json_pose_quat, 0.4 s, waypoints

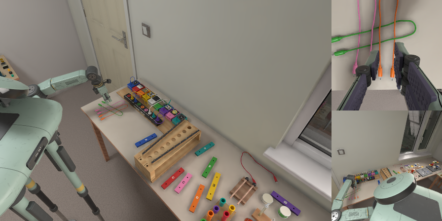R 685 -160 137, 14 -14 -98, -71 -70 0, 22. Base. Camera -392 -653 1108, 71 5 -70, 7 -100 -1
{"arm": {"position": [0.685, -0.160, 0.137], "rotation": [0.036, 0.918, -0.386, 0.090], "gripper": 0.022}, "base": [0.000, 0.000, 0.000]}

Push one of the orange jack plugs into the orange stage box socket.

{"arm": {"position": [0.648, -0.095, 0.072], "rotation": [0.000, 0.910, -0.415, 0.001]}}
